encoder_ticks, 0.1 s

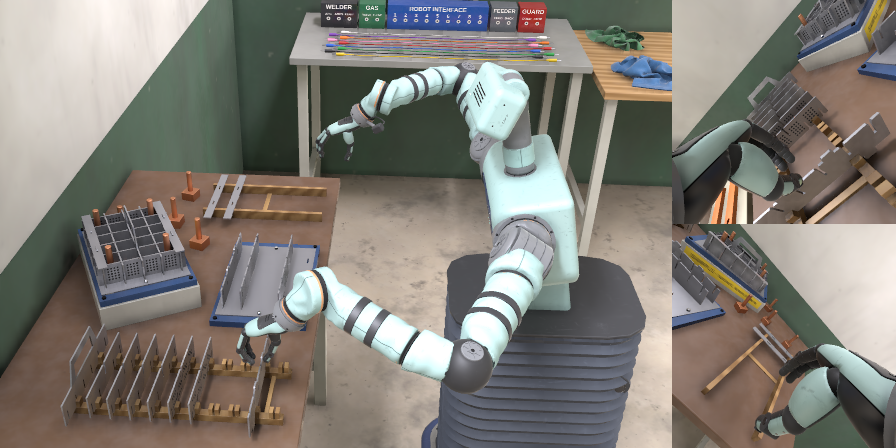R joints 55 101 -28 128 92 -75 76, 496 -319 168, 14 0 -99, 99 0 14, 52, tips 13 7 105, 18 72 105, 3 72 105. L joints 43 78 -16 100 87 -81 54, 583 407 101, 8 0 -100, -100 -5 -8, 14, tips 13 -26 104, 18 -53 105, 3 -52 106. Torso joints 178. Base. Camera 353 1553 1105, 6 -85 -52, -100 -8 0
2669,3196,1729,3501,3100,1200,2916,52,13,7,105,18,72,105,3,72,105,2543,2934,1868,3186,3034,1127,2659,14,13,-26,104,18,-53,105,3,-52,106,178,0,0,2048

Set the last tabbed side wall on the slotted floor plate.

2670,3195,1729,3501,3100,1199,2916,52,13,7,105,18,72,105,3,72,105,2527,2927,1865,3190,3005,1143,2663,14,13,-26,104,18,-53,105,3,-52,105,177,0,0,2048
